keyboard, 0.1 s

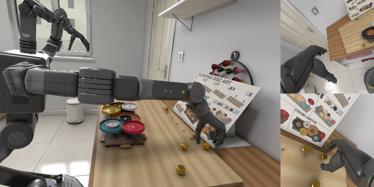R 282 320 512, 0 100 0, 100 0 5, 53, tips 15 12 124, 24 81 126, 6 81 126, -10 41 66, -21 39 60. L -412 24 1061, 0 100 0, -89 0 -46, 96, tips 15 12 123, 21 -106 124, 4 -106 125, -13 -107 122, -28 -104 102. Base. Camera 372, 2 27 96, 100 -7 0

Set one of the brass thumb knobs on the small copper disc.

R> f4 x16 thumb 0 -1 0 middle 0 1 0
